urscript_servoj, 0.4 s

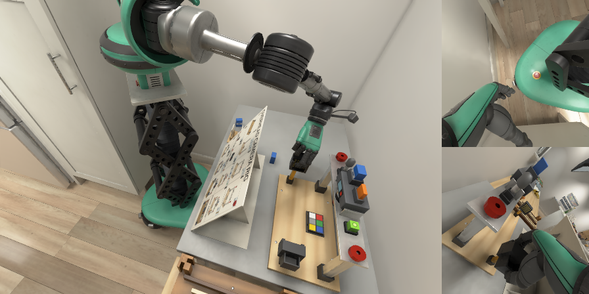R joints 88 57 -121 79 -94 96 -32, 377 -452 950, -15 12 -98, -64 -77 1, 44, tips 15 15 124, 24 74 126, 6 74 125, -10 42 56, -22 42 51. L joints 0 8 -4 19 32 -26 -39, 70 271 516, -64 5 -76, -74 23 64, 96, tips 15 12 123, 21 -106 124, 4 -106 125, -13 -107 122, -28 -104 102. Torso joints 411. Base. Camera -77 -771 1484, 28 64 -72, 92 -38 3
servoj([1.5419, 1.0029, -2.1072, 1.3735, -1.6399, 1.6681, -0.5514]) # right
rq_move(137) # right
set_thumb([0.015, 0.015, 0.124]) # right
set_index([0.024, 0.074, 0.126]) # right
set_middle([0.006, 0.074, 0.125]) # right
set_ring([-0.010, 0.042, 0.056]) # right
set_little([-0.022, 0.042, 0.051]) # right
servoj([0.0073, 0.1389, -0.0661, 0.3353, 0.5653, -0.4544, -0.6761]) # left
rq_move(0) # left
set_thumb([0.015, 0.012, 0.123]) # left
set_index([0.021, -0.106, 0.124]) # left
set_middle([0.004, -0.106, 0.125]) # left
set_ring([-0.013, -0.107, 0.122]) # left
set_little([-0.028, -0.104, 0.102]) # left
set_torso([0.411])
set_base([0.000, 0.000, 0.0000])

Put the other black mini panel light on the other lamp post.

servoj([1.5221, 0.9887, -2.1098, 1.3679, -1.6393, 1.6596, -0.5491]) # right
rq_move(176) # right
set_thumb([0.017, 0.042, 0.118]) # right
set_index([0.023, 0.061, 0.123]) # right
set_middle([0.006, 0.061, 0.122]) # right
